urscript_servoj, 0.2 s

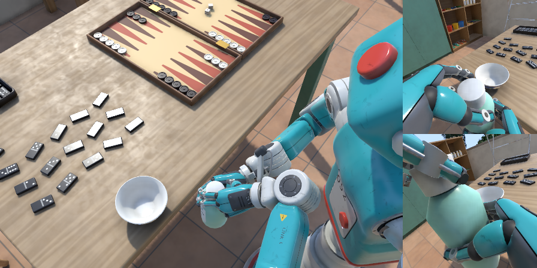R joints -8 34 -26 137 -14 -37 115, 315 -54 102, 48 82 -31, 86 -50 0, 51, tips 8 -2 82, 13 60 84, 2 58 84, -9 60 81, -18 59 72. L joints 76 18 -82 136 18 -105 137, 309 -59 175, 31 -62 -72, -92 -40 -4, 49, tips 10 -2 82, 15 -60 83, 4 -60 83, -7 -27 44, -14 -26 39. Torso joints 280. Camera 366 231 772, -6 -57 -82, -100 10 0
servoj([-0.1383, 0.5874, -0.4614, 2.3875, -0.2520, -0.6383, 2.0153]) # right
rq_move(49) # right
set_thumb([0.008, -0.002, 0.082]) # right
set_index([0.013, 0.060, 0.084]) # right
set_middle([0.002, 0.058, 0.084]) # right
set_ring([-0.009, 0.060, 0.081]) # right
set_little([-0.018, 0.059, 0.072]) # right
servoj([1.3239, 0.3062, -1.4293, 2.3812, 0.3100, -1.8286, 2.3915]) # left
rq_move(58) # left
set_thumb([0.010, -0.002, 0.082]) # left
set_index([0.015, -0.060, 0.083]) # left
set_middle([0.004, -0.060, 0.083]) # left
set_ring([-0.007, -0.027, 0.044]) # left
set_little([-0.014, -0.026, 0.039]) # left
set_torso([0.280])

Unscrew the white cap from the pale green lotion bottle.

servoj([-0.1370, 0.5897, -0.4611, 2.3929, -0.2492, -0.6438, 2.0147]) # right
rq_move(109) # right
set_thumb([0.010, 0.041, 0.074]) # right
set_index([0.013, 0.039, 0.083]) # right
set_middle([0.003, 0.041, 0.080]) # right
set_ring([-0.008, 0.051, 0.081]) # right
servoj([1.4096, 0.2801, -1.4041, 2.3444, 0.4837, -1.8566, 2.2935]) # left
rq_move(57) # left
set_index([0.016, -0.061, 0.083]) # left
set_middle([0.004, -0.061, 0.083]) # left
